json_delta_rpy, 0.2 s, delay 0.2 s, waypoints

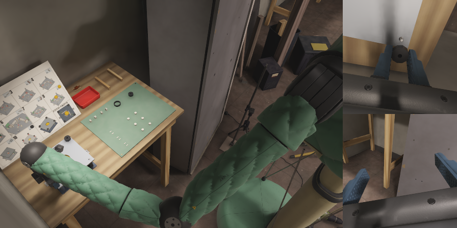R 243 -120 693, 80 58 -14, 59 -73 34, 110. L 621 871 954, -1 0 -100, -100 -8 1, 25. Base. Camera -17 894 1983, 44 -45 -78, -69 -72 3

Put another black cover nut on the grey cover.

{"right": {"position": {"x": 0.1, "y": -0.5, "z": -0.1}, "rotation": {"roll": -0.2, "pitch": -0.4, "yaw": 0.5}}, "left": {"position": {"x": 0.8, "y": -14.9, "z": -7.9}, "grip": 0.00}}
